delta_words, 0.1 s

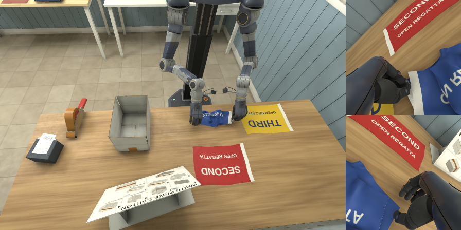R 182 909 552, 0 100 0, 6 0 -100, 31, tips 15 24 124, 21 70 126, 4 70 125, -12 70 121, -28 72 109. L 422 903 570, 0 100 0, -5 0 100, 0, tips 14 -43 125, 21 -50 125, 4 -50 126, -12 -47 122, -28 -49 109. Base. Camera 1745, 3 84 54, 100 -3 0

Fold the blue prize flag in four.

R down 13 away 1 tipaway 0 open 1t500500500i500500500m500501500r500500500l500501500 L right 0t502484494i499509496m500505498r500501500l500500500 B500500500
